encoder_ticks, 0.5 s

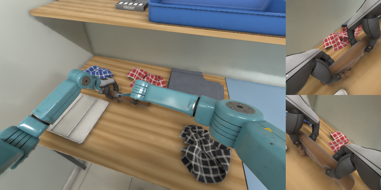R joints 74 -6 -90 61 31 -62 85, 574 112 802, 1 17 -98, 100 0 2, 24, tips 16 26 125, 21 66 126, 4 65 125. L joints 39 32 -27 86 46 -62 8, 590 237 802, -2 -17 -98, -97 25 -3, 24, tips 16 -27 125, 21 -67 126, 4 -66 125. Torso joints 272. Base. Head 9 49. Camera 159 12 1324, 65 10 -75, 15 -99 0
2891,1983,1024,2747,2395,1345,3010,24,16,26,125,21,66,126,4,65,125,2495,2414,1743,3022,2567,1347,2138,24,16,-27,125,21,-67,126,4,-66,125,272,0,0,2048,2147,2603

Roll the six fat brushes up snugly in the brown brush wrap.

2891,1976,1027,2724,2402,1357,2996,36,15,21,124,21,72,125,4,72,125,2506,2405,1740,3002,2568,1350,2129,35,15,-23,125,21,-71,126,4,-72,126,272,0,0,2048,2147,2603
